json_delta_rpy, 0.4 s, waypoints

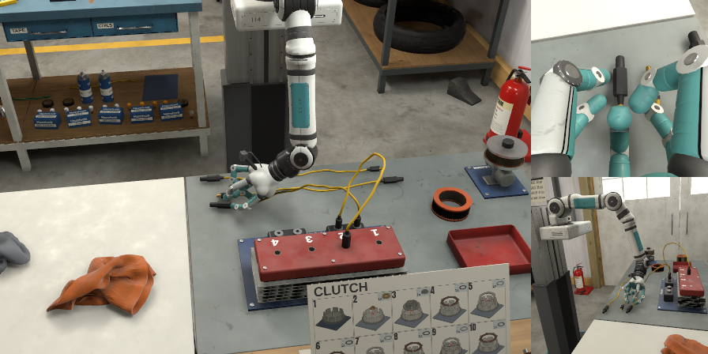R 527 -162 40, -14 -76 -63, -48 61 -63, 35, tips 0 -31 147, 26 -8 108, 15 20 147, 12 -17 93, -23 -8 146. Base. Camera 1893 -260 1164, -79 11 -61, 14 99 0

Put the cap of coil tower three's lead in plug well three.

{"arm": {"position": {"x": -3.3, "y": -19.7, "z": -20.1}, "rotation": {"roll": -0.2, "pitch": -0.1, "yaw": 0.1}, "thumb": {"thumb_x": 0.0, "thumb_y": -0.6, "thumb_z": 0.5}, "index": {"index_x": 0.1, "index_y": -0.1, "index_z": 0.0}, "middle": {"middle_x": -0.1, "middle_y": 0.0, "middle_z": 0.0}, "ring": {"ring_x": -0.1, "ring_y": 0.1, "ring_z": 0.0}, "little": {"little_x": -0.1, "little_y": 0.1, "little_z": 0.0}}}
